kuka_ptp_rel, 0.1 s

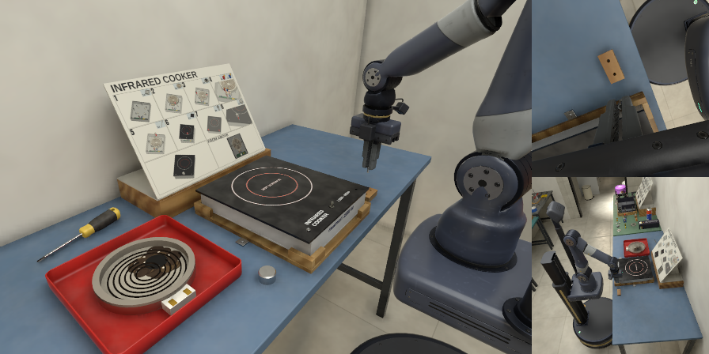R joints 13 8 117 0 55 -96, 330 -60 108, 0 0 -100, -99 11 0, 8. Torso joints 461. Base. Camera 41 719 466, 57 -69 -45, -77 -63 0

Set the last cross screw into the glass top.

PTP_REL {A1 -2.19, A2 -0.50, A3 0.32, A4 -0.09, A5 0.05, A6 -9.66}
GRIP(0.2)
